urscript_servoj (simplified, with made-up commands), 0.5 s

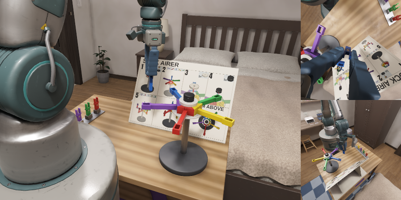R joints -11 19 118 0 44 50, 458 80 281, -1 1 -100, 63 78 0, 21. Torso joints 249. Camera -121 -410 543, 69 58 -44, 65 -76 1
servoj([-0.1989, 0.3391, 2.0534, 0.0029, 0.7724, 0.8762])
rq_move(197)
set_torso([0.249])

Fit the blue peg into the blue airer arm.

servoj([-0.0754, 0.3950, 1.8815, -0.0146, 0.8848, 0.6946])
rq_move(229)
